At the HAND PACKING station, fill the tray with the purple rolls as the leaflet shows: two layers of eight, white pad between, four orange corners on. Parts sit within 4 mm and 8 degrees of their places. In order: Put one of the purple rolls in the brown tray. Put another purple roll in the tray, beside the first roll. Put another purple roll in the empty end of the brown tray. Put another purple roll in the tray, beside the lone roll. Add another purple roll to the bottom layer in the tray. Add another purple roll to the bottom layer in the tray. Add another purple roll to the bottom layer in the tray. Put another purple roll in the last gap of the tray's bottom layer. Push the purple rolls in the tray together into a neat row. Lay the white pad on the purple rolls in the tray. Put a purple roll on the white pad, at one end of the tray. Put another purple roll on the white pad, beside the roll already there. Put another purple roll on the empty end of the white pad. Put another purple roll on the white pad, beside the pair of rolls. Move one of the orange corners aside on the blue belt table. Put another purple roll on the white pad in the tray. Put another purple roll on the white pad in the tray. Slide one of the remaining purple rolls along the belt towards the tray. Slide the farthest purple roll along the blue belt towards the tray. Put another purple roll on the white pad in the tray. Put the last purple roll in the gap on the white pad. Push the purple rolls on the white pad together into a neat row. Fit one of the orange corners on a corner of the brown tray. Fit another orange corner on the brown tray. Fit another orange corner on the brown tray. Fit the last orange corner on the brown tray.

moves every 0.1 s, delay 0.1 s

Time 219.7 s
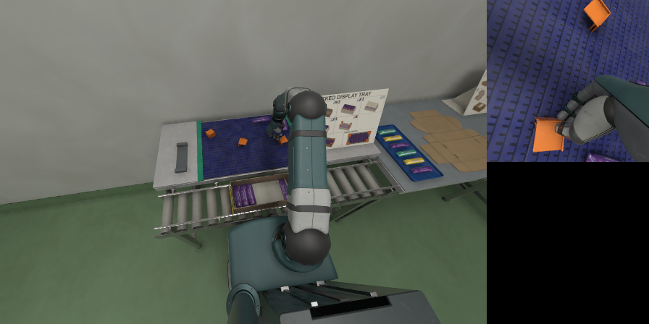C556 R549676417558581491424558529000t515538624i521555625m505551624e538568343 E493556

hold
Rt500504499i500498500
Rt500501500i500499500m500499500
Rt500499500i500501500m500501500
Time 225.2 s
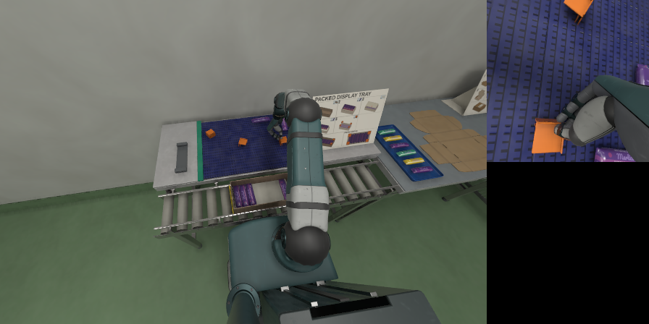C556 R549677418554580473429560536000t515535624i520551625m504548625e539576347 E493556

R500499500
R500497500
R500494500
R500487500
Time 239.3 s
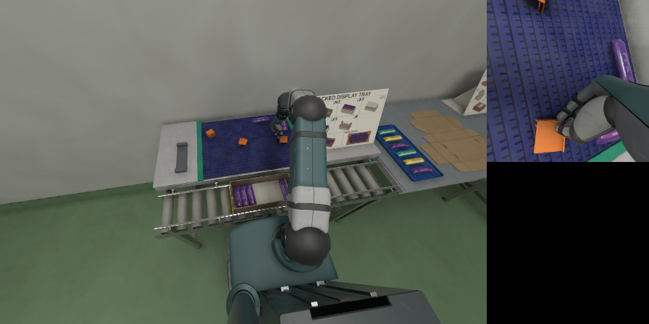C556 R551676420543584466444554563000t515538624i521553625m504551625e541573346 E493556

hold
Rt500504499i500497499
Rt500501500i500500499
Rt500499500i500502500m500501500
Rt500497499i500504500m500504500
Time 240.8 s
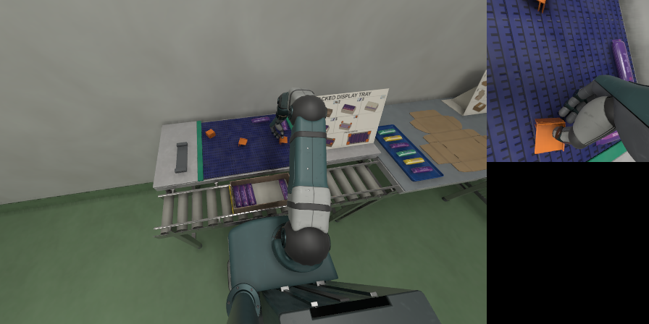C556 R551676420543584466444554563018t515530624i521563625m504563625e541573345 E493556

R500481500
R501473500500504500500
R502472500500507501500
R502487500500506501500
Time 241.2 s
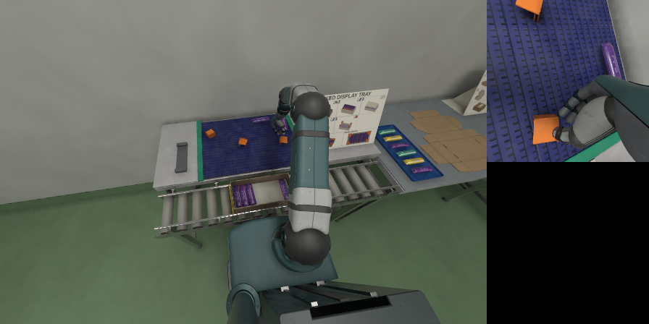C556 R551667420541584465447554565018t515530624i521563625m504563625e541569343 E493556

R502504500500504500500
R501508500499503500500
hold
R500500500500500500500
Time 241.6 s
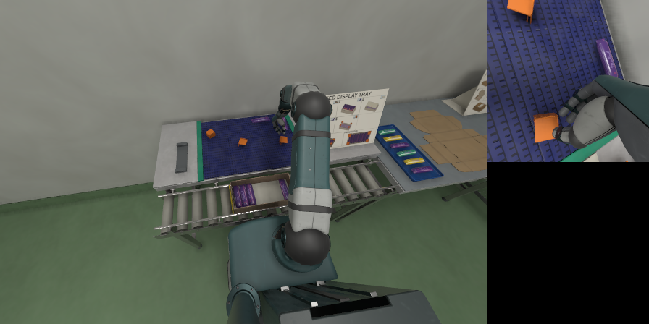C556 R552667420539584462450554568018t515530624i521563625m504563625e541569343 E493556

hold
R500501500
R501511501500499500500
R501521502500498500500
R501523502500498500500
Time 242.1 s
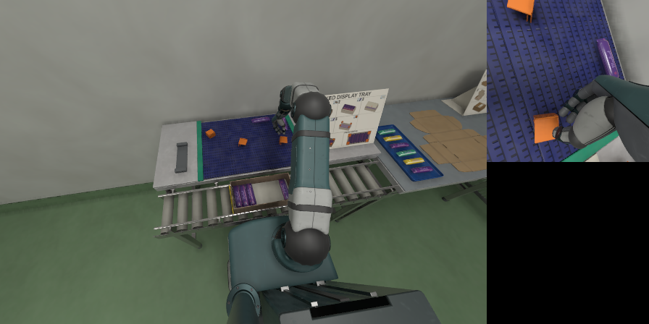C556 R552669420539584462450554567018t515530624i521563625m504563625e541570344 E493556

R500519501
R500511499
R500503500
hold
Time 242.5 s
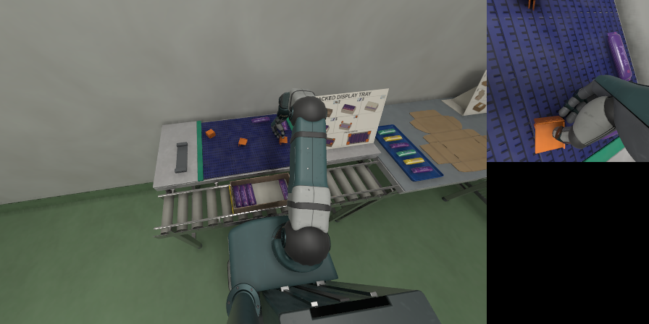C556 R552677421540584463449554567018t515530624i521563625m504563625e542574346 E493556

hold
Rt500505500i500495500m500495500
hold
Rt500505500i500495500m500495500
Rt500499500i500496500m500494500
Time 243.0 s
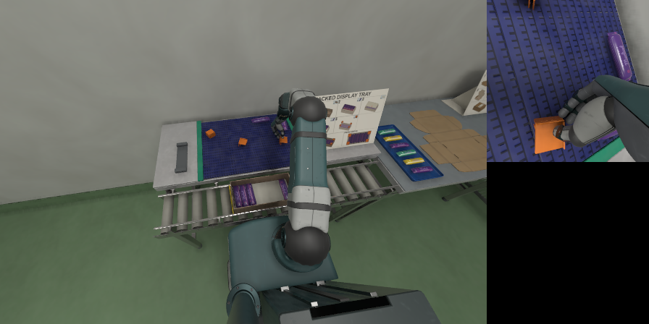C556 R552677421540584463449554567012t515533625i521560626m504560626e542574346 E493556

Rt500499500i500499500m500494500
Rm500494500
Rt500504499i500497499m500500499
Rt501508498i499494498m500500499
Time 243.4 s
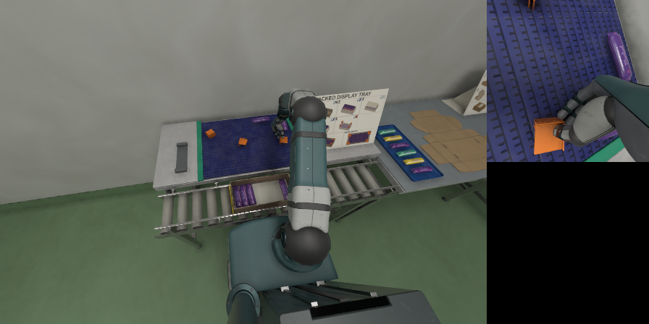C556 R552677421540584463449554567008t515532625i521558626m504553626e542574346 E493556

Rt501508498
Rt501505499i500497499
hold
hold
Rt500503499
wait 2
R500500500
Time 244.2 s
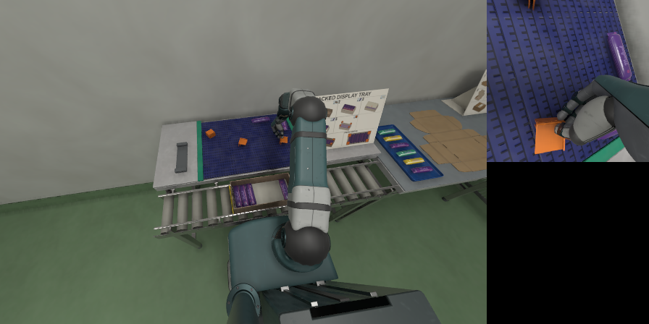C556 R552677421540584463449554567003t515536624i522555625m504553625e542574346 E493556

R500499500
R500497500
R500494500
R500487500
R500480500501500500500
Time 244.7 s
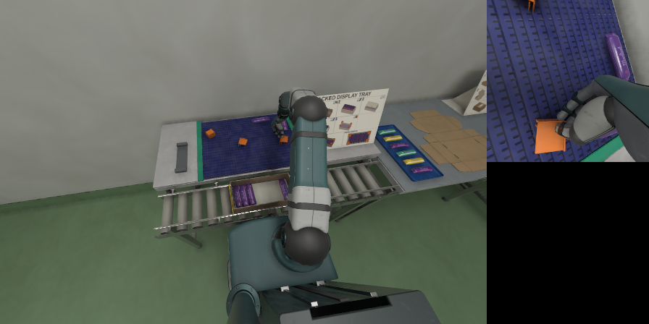C556 R552675421540584463449554567001t515537623i521554625m504553625e542574346 E493556

R499482499506500499500
R499490497510500499500
R499505497507500499500
R500517499
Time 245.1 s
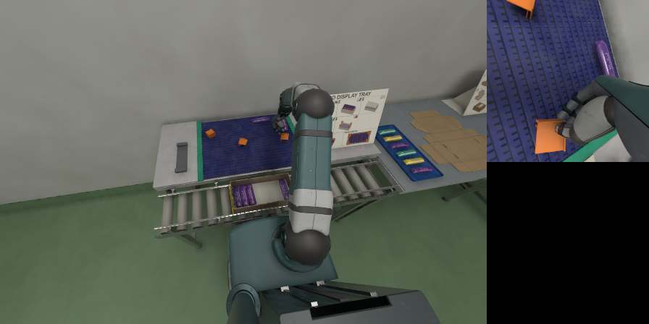C556 R552669420541587471449548572001t515537623i521554625m504553625e541566342 E493556

R500519501500500500500
R500513501
R500506499
hold
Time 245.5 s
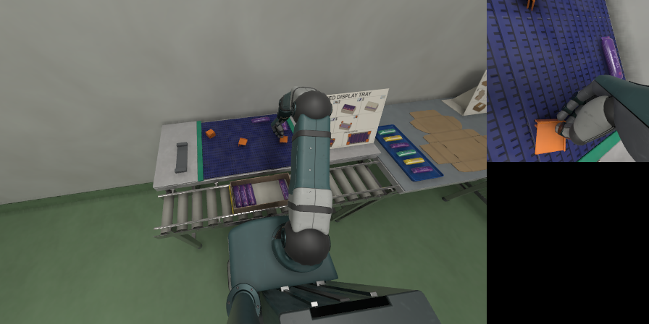C556 R552676420541587472449547572001t515537623i521554625m504553625e541568343 E493556

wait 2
Rt501501500
Rt500499500i500499500
Rt500498500i500502500m500502500
Rt500495500i500505500m500505500
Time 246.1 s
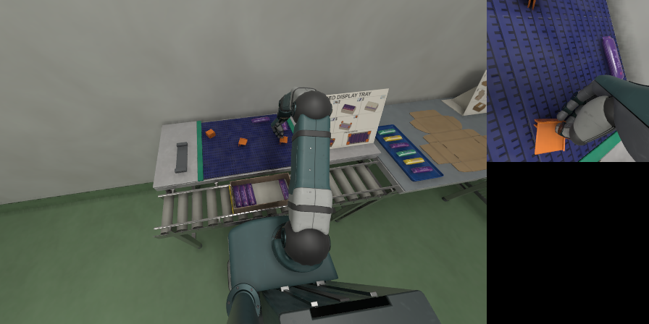C556 R552676420541587472449547572002t514537623i522554625m504553625e541568343 E493556

Rt500494500i500507500m500509500
Ri500507501
Rt501498501m500506501
Rt501499501
